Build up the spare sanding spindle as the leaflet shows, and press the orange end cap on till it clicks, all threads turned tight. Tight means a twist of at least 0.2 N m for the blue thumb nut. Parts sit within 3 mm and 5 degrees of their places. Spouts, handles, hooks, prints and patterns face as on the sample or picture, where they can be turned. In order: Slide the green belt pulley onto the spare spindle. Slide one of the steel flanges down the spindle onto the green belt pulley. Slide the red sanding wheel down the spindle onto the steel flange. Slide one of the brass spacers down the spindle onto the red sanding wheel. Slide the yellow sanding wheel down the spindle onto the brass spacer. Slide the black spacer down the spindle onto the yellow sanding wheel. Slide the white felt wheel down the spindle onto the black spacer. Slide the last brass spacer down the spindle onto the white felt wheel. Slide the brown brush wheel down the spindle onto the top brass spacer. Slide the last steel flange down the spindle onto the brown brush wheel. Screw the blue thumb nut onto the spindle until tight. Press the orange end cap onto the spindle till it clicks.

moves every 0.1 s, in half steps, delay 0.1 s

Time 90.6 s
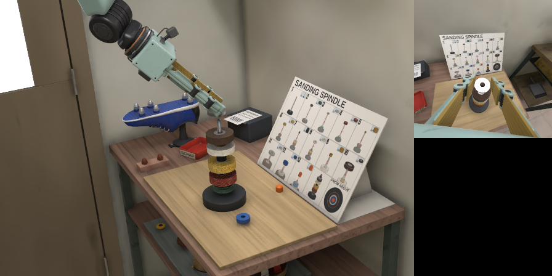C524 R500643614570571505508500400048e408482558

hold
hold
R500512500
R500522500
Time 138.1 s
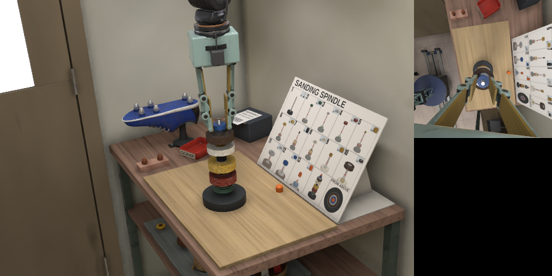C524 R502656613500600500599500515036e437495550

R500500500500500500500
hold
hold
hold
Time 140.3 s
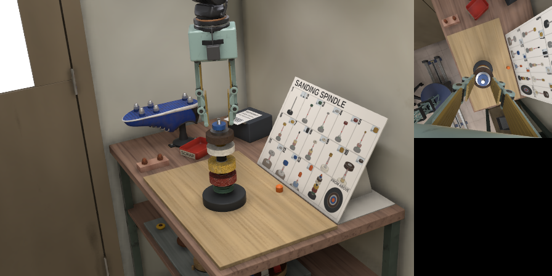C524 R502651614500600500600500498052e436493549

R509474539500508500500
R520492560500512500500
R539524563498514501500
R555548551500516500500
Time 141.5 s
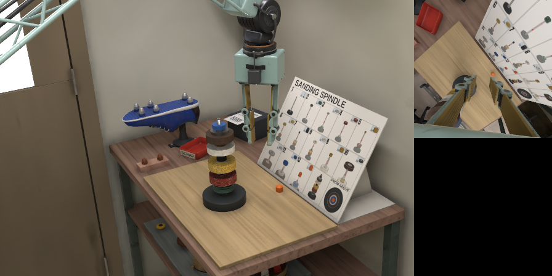C524 R532677627498600499592502462043e457528561

R545582479501516495500
R536576482502514496500
R523558487502510496500
R510540494502506496500
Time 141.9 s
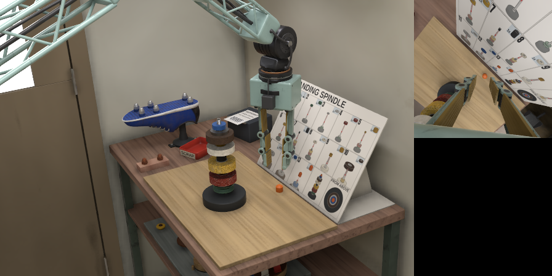C524 R541694623498600499587501451043e466542561

R502516499
hold
hold
hold
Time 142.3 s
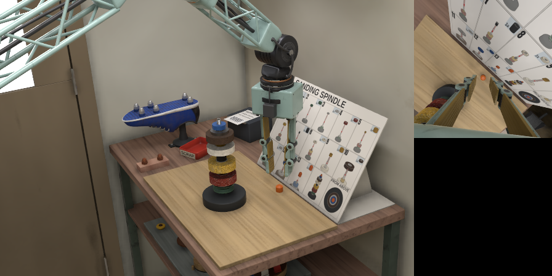C524 R542697622500600500586500450043e467545561

R499518498
R499536498500500500494
R499550498
R499550498500500500490
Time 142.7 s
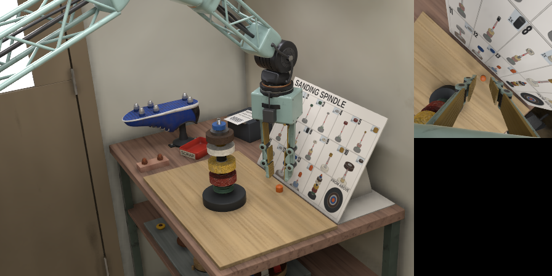C524 R542702622500600500586500450040e468547561

R497542499
R500536500
R501518502
hold
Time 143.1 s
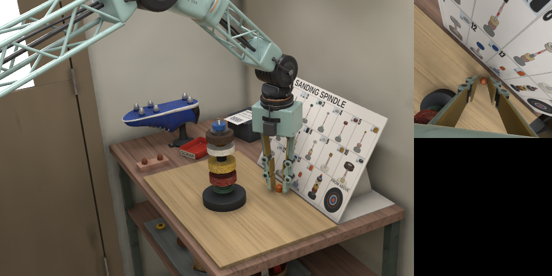C524 R541711622499600500586500450033e469554563

hold
R500500500500500500483
R500500500
hold
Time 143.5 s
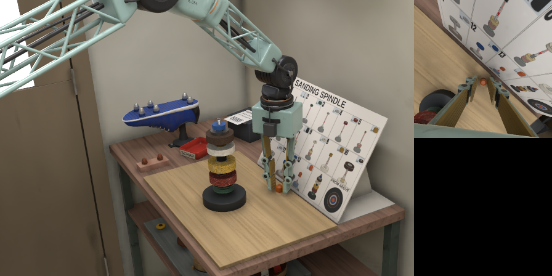C524 R541711622500600500586500450031e469554563

hold
hold
hold
R500500500500500500494
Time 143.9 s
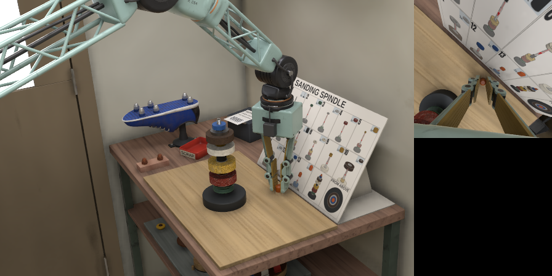C524 R541711622500600500586500450019e469554563

hold
hold
R500484500
R497464499
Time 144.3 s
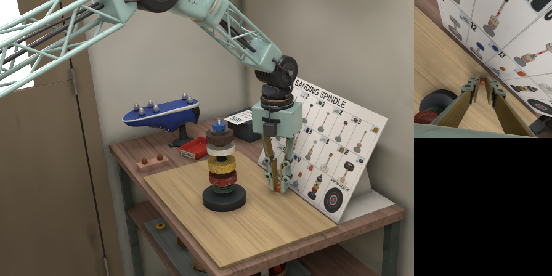C524 R541711622500600500586500450019e469554563

R492436498
R485418497
R473404497498498501500
R467402498
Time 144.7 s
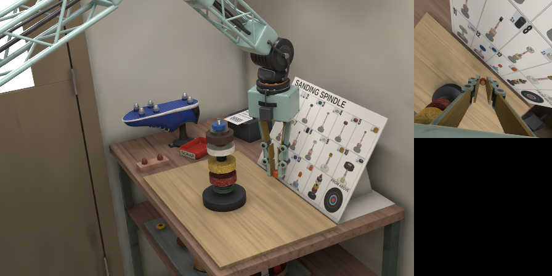C524 R539696622501600501587500450019e466543561

R462402499
R461404497498498504500
R459404496
R456406495498498504500
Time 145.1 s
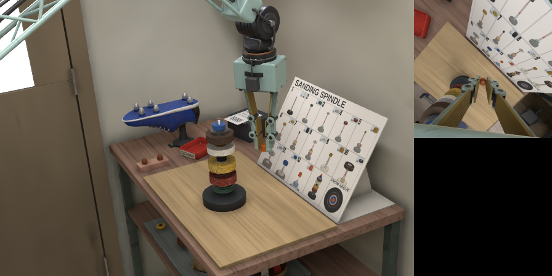C524 R531675621501600501587499451019e458524558

R453408495
R450410494498498504500
R443416489
R433426483498498504500
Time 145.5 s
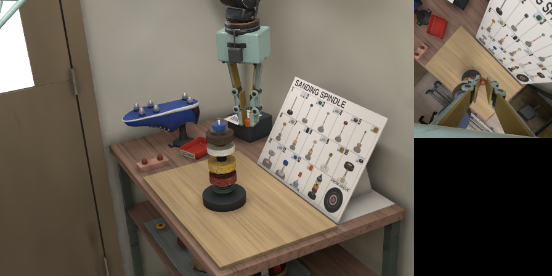C524 R520655620501600501588499452019e447507553

R426446476
R425468474498498504500
R444492479498498504500
R464504486
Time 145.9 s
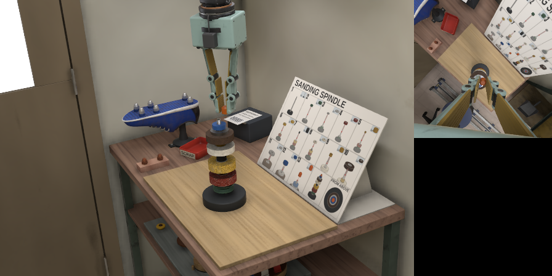C524 R505645615502600501589499454019e436492548

R484508493
R495504499
hold
hold
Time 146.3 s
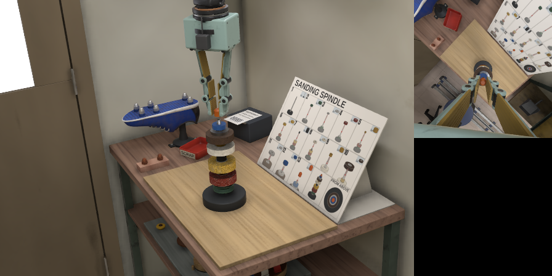C524 R501646614500600500589500454019e434490547

hold
hold
R500504500
R500510500
R500512500
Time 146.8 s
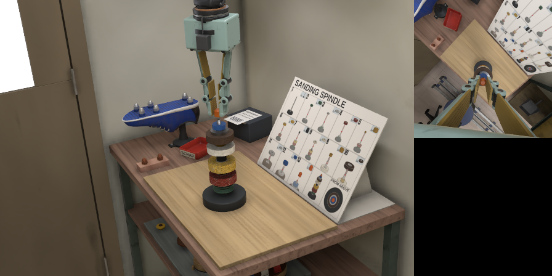C524 R502646614500600500589500454019e434491548

R500510500
R500510500
R500512500
R500512500
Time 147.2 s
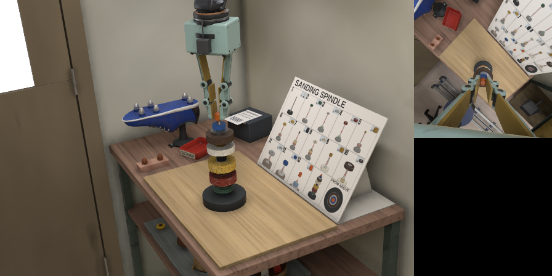C524 R502649614500600500589500454019e435492548

R500510500
R500510500
R500510500
R500510500
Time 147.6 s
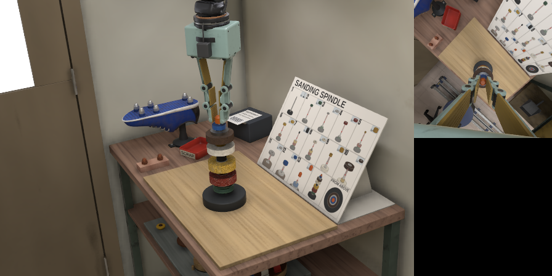C524 R502651614500600500589500454019e435493549

R500516500
R500520500
R500524500
R501502502
hold
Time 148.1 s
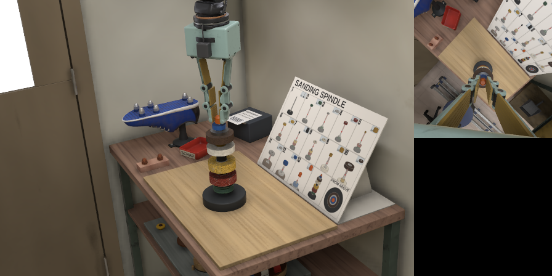C524 R502651614500600500589500454019e436493549

hold
hold
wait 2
R500504500
R500506500
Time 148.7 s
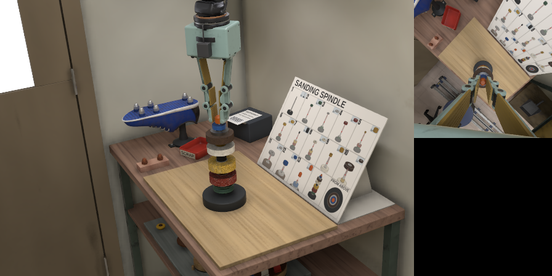C524 R502651614500600500589500454019e436493549

R500508500
R500510500
R500512500
R500514500
R500516500
R500518500
hold
R500520500
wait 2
R500516500
R500510500
R500506500
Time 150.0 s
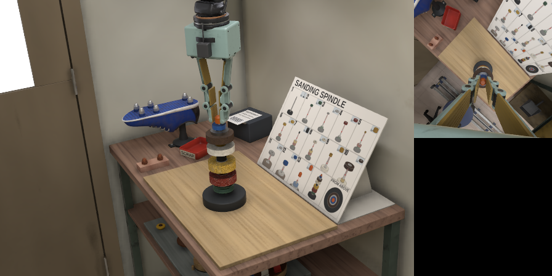C524 R502651614500600500589500454019e436493549

R500502500
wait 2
R500506500500500500490
R500510500
R500514500
R500518500
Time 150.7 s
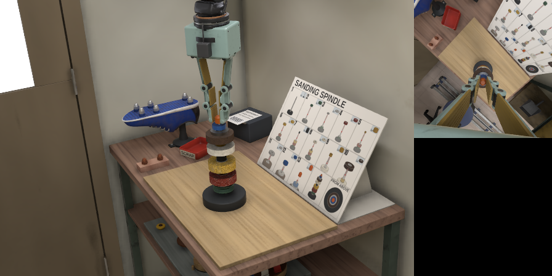C524 R502651614500600500589500454019e436493549

R500520500
R500524500
R500528500
R500530500
R500532500
hold
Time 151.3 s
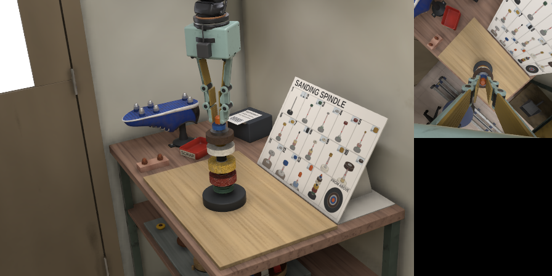C524 R502651614500600500589500454019e436493549

R501532502
R501530502
R501524502
R501516502
R501508502
R501502502
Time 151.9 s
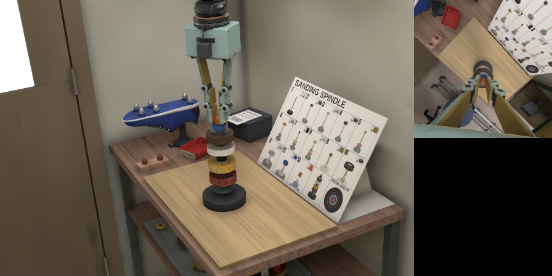C524 R502651614500600500589500454019e436493549

R501500502
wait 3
R501498502
hold
hold
R501498502500500500531
hold
hold
